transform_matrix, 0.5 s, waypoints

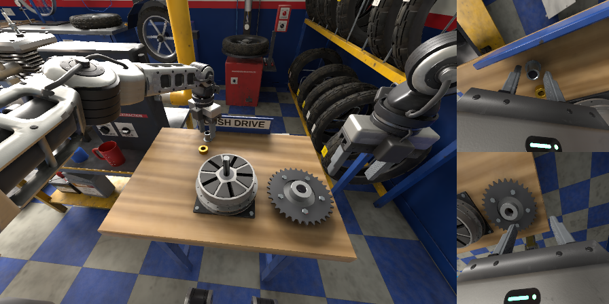R 364 -227 151, 0 0 -100, -6 -100 0, 66. L 602 143 37, 0 0 -100, -55 -83 0, 45. Base. Head 6 45. Camera 121 9 426, 70 8 -71, 11 -99 0
right matrix: 0.998 -0.056 0.004 0.364 -0.056 -0.998 -0.004 -0.227 0.004 0.004 -1.000 0.151; gripper: 0.066
left matrix: 0.834 -0.552 -0.003 0.602 -0.552 -0.834 0.000 0.143 -0.003 0.001 -1.000 0.037; gripper: 0.045
base: 0.000 0.000 0.000
head: 0.111 0.790

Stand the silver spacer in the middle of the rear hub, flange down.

left matrix: 0.834 -0.552 -0.001 0.602 -0.552 -0.834 0.000 0.143 -0.001 0.001 -1.000 0.029; gripper: 0.010
head: 0.108 0.790
